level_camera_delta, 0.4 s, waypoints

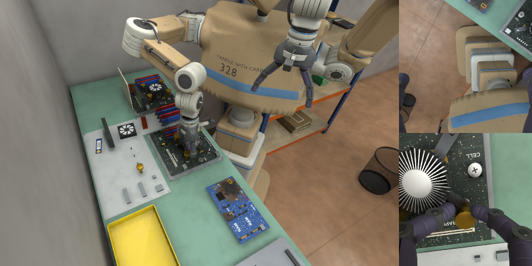R -13 655 556, 2 100 0, 29 0 -96, 16, tips 0 -20 145, 0 13 145. L 234 367 519, 0 100 0, -89 0 45, 126, tips 0 75 146, 0 -74 147. Base. Camera 719, 2 71 71, 100 -3 0

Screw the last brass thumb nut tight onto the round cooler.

R490498496500500502521t500494501i500515502 L498500499500500500500 B500500500
